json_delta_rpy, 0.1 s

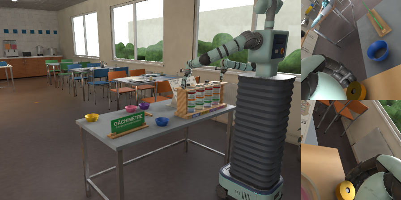R 442 -137 263, 0 0 -100, 61 -79 0, 37, tips 13 15 105, 18 64 106, 3 64 105. L 451 392 263, 0 0 -100, 39 -92 0, 36, tips 13 -15 105, 18 -63 105, 4 -63 105. Base. Camera -754 1767 621, 74 -62 -25, -64 -77 -1

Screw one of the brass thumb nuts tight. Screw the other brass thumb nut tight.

{"right": {"position": {"x": -0.4, "y": 0.7, "z": 0.7}, "rotation": {"roll": -0.1, "pitch": 0.0, "yaw": 2.9}, "grip": 0.46}, "left": {"position": {"x": 0.5, "y": 0.0, "z": 0.1}, "rotation": {"roll": 0.0, "pitch": 0.1, "yaw": 3.0}}}
